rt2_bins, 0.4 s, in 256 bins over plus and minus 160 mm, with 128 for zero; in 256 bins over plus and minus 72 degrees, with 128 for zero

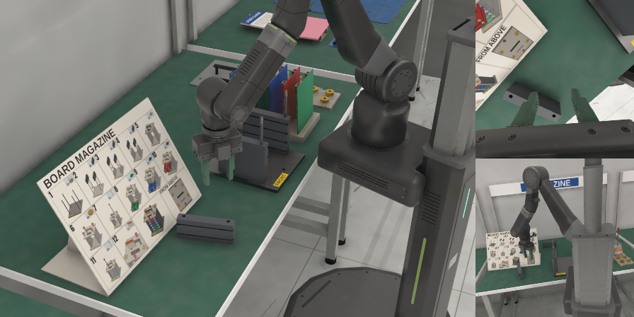R 257 424 933, 0 0 -100, -44 -90 0, 50. Base. Camera -678 1440 1906, 54 -63 -55, -76 -65 0

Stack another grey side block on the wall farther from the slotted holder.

0 117 179 101 128 128 205 138 128 128 128
